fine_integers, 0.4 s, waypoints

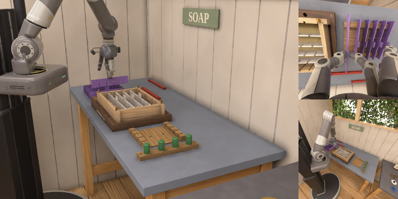R 276 417 158, -6 10 -99, -59 80 11, 0, tips 0 -13 175, 30 110 169, 0 9 178, -30 113 166. Base. Camera 886 -1234 575, -21 93 -31, 98 22 -2
27609,41742,15824,9678,-29553,-1724,0,0,-1293,17507,3034,11023,16880,0,855,17756,-3034,11254,16619,0,0,0

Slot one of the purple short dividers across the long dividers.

34102,35394,18279,9628,-29497,-1679,0,0,-141,17034,3034,10628,17083,0,-977,16857,-3034,9952,17363,-7,0,-1
